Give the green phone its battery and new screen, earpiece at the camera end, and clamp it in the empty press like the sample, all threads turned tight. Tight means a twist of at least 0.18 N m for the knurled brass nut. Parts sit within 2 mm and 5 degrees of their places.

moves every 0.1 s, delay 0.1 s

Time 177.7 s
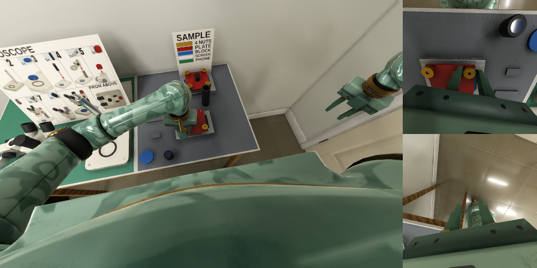C566 R624614319500600501566501425037e630570247 L482634310499600499402499481033e418584278

L500500500500444500500
L500500499500448500500
L500499500501467500500
L500500500500488500500
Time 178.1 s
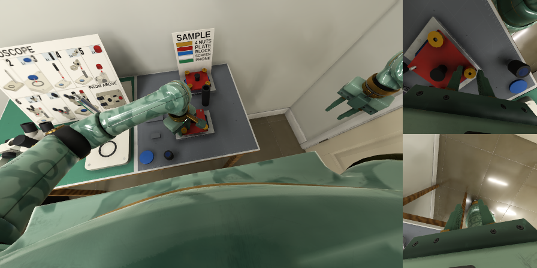C566 R624614319500600501566501425037e630570247 L482634310499600499438499421033e417584279

hold
hold
L500499499500522500467e501503498
L500499499500544500500
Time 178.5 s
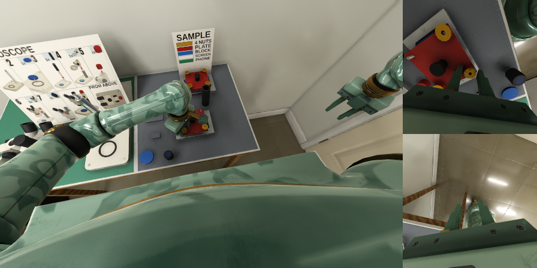C566 R624614319500600501566501425037e630570247 L482634310499600499447499415033e417583279

L500500500500551499500
L500500500500551499500
L500500499500552500500e502504497
L499500499500552500500
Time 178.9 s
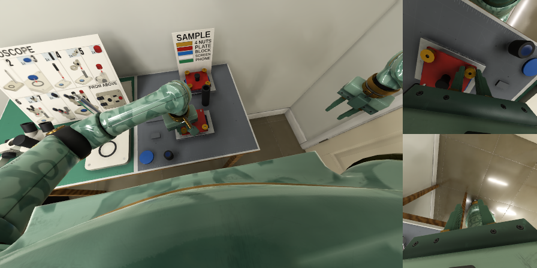C566 R624614319500600501566501425037e630570247 L482634310499600499405499470024e418584278

L499500499500552499500
L499500499500553499500
L499500499500551499500e501504497
L498500499500552500500
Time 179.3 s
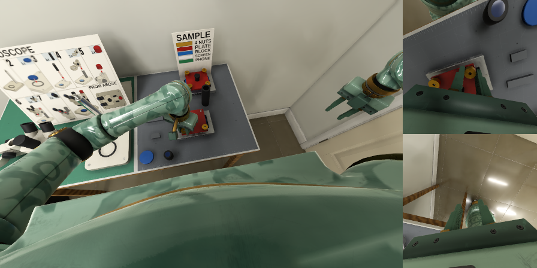C566 R624614319500600501566501425037e630570247 L482634310499600499411500546024e418585278

L498500500500552500500
L498500500500552500500e501503497
L498500500500551500500
L498500500500552500500
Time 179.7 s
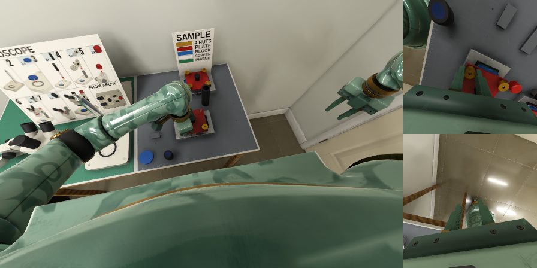C566 R624614319500600501566501425037e630570247 L482634310499600499469500595024e419587277

L498500500500552500500e500502498
L498500501500553500500
L498500501500552500500e501503498
L498500501500552500500
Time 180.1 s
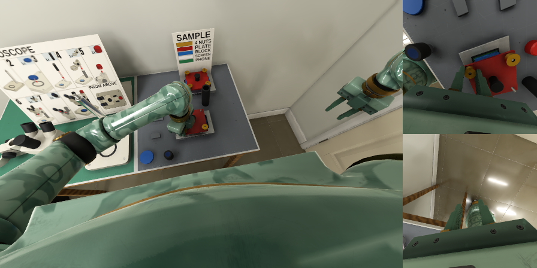C566 R624614319500600501566501425037e630570248 L482634310499600499546501589024e419588276

L498500501500552500500
L498500502500551500500e501502497
L498500502500552499500
L498500502500552499500
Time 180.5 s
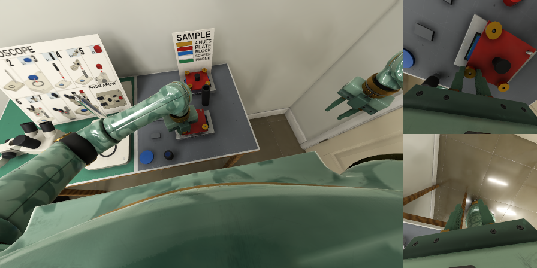C566 R624614319500600501566501425037e630570248 L482634310499600499598501521024e420589275

L499500502501551499500e501503498
L499500502501552499500
L499500502501552499500e501504497
L499500502500552499500
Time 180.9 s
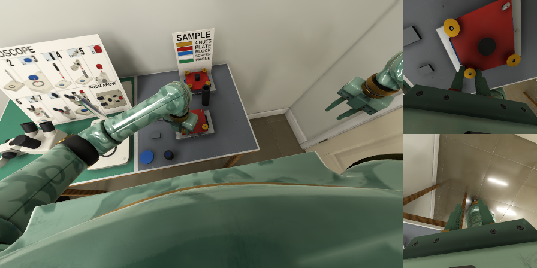C566 R624614319500600501566501425037e630570248 L482634310499600499584500446024e421590275

L499500502500552499500
L500500501500552499500e502503497
L500500501500551499500
L500500501500545499510
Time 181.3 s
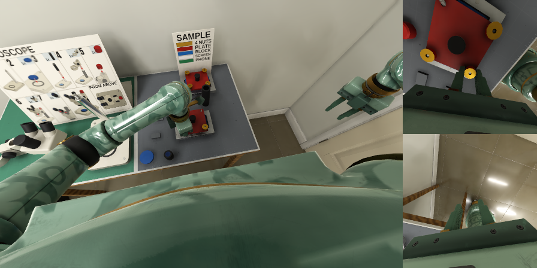C566 R624614319500600501566501425037e630570248 L482634310499600499522499402024e421590274

L500500501500507500509
L500499501500467500500e500501500
L500499501500448500500
L500499501500444500500
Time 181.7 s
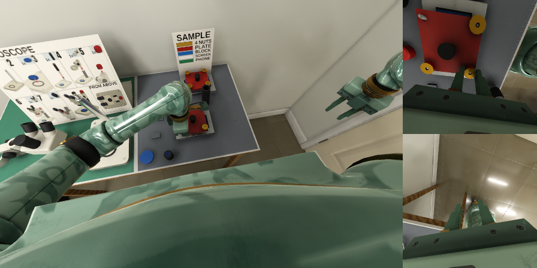C566 R624614319500600501566501425037e630570248 L482634310499600499519499402024e421590274

L500500500500443500500e499498501
L500500499500444500500
L500500499500444500500
L500499500500444501500e500499501
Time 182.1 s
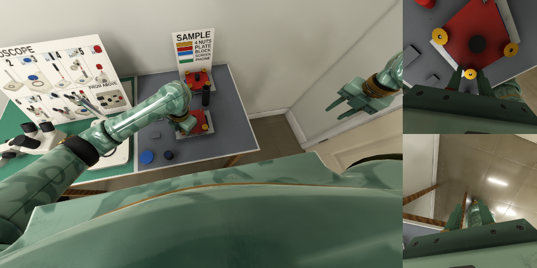C566 R624614319500600501566501425037e630570247 L482634310499600499586500448033e420589274

L500499500500445501500
L500500500500445501500
L500500500500445500500e499498501
L500499500500445500500
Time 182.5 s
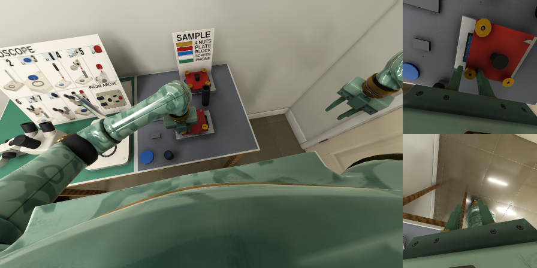C566 R624614319500600501566501425037e630570247 L482634310499600499596501529033e420588275

L500499499500444501500
L500500499500444501500e499499501
L500500500500445500500
L500499500500445500500
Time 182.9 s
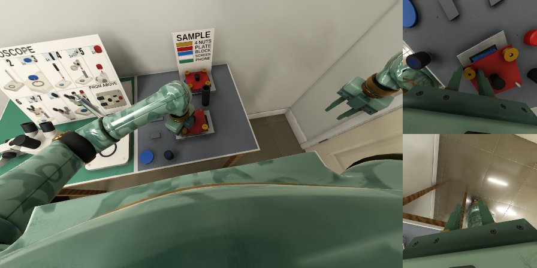C566 R624614319500600501566501425037e630570247 L482634310499600499542501591033e419587276

L499499500500444501500e499498501
L499500499500445501500
L500500499500444500500
L500500500500445500500e499499501
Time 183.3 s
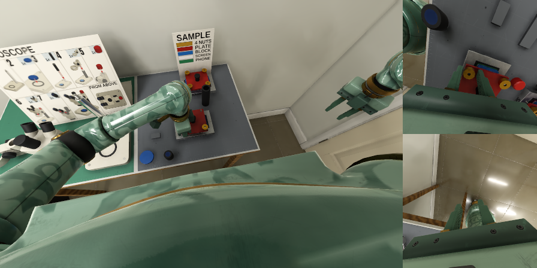C566 R624614319500600501566501425037e630570247 L482634310499600499461500592033e419587277

L500499500500445500500
L500499500500445500500
L500499500500444500500e499498502
L500500499500445501500
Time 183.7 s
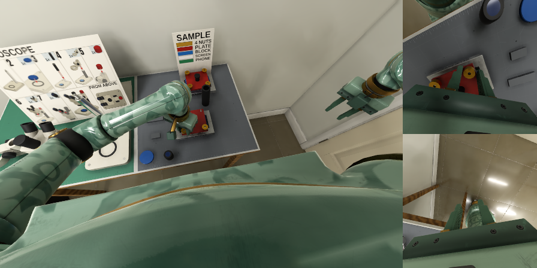C566 R624614319500600501566501425037e630570247 L482634310499600499403500522033e418585278

L500500499500445501500
L500500500500445500500e499498500
L500499500500444500500
L500499499500448500500
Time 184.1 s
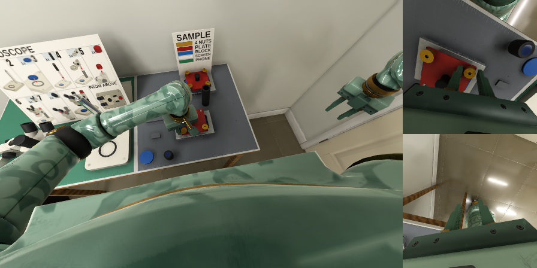C566 R624614319500600501566501425037e630570247 L482634310499600499418499443033e418584278

L500500500500467500500
L500500500
hold
hold
